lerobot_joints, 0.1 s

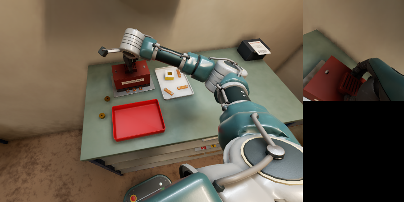R joints 58 40 -60 99 36 -82 59, 619 -142 121, -1 0 -100, 99 -17 -1, 38, tips 15 20 124, 23 73 125, 5 73 125, -10 40 63, -21 39 57. Torso joints 778. Base. Head -24 57. Camera 119 -32 605, 49 -22 -84, -41 -91 0
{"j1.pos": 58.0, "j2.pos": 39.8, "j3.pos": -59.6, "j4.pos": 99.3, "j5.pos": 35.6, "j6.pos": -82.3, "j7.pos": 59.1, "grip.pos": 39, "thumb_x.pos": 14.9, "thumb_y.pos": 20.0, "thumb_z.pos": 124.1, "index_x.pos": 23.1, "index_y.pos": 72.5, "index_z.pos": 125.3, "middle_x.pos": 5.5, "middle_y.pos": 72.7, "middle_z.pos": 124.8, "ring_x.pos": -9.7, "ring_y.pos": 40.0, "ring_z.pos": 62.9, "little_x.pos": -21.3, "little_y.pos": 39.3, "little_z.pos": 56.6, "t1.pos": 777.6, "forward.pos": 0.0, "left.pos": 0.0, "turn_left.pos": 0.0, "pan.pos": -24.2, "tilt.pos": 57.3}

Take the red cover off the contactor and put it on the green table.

{"j1.pos": 60.8, "j2.pos": 39.7, "j3.pos": -58.0, "j4.pos": 100.2, "j5.pos": 38.0, "j6.pos": -85.9, "j7.pos": 58.0, "grip.pos": 24, "thumb_x.pos": 19.2, "thumb_y.pos": 60.6, "thumb_z.pos": 108.2, "index_x.pos": 21.7, "index_y.pos": 49.5, "index_z.pos": 118.5, "middle_x.pos": 5.2, "middle_y.pos": 50.6, "middle_z.pos": 116.9, "ring_x.pos": -9.7, "ring_y.pos": 40.1, "ring_z.pos": 60.5, "little_x.pos": -20.3, "little_y.pos": 40.4, "little_z.pos": 55.0, "t1.pos": 777.8, "forward.pos": -0.1, "left.pos": 0.0, "turn_left.pos": 0.0, "pan.pos": -24.1, "tilt.pos": 57.3}
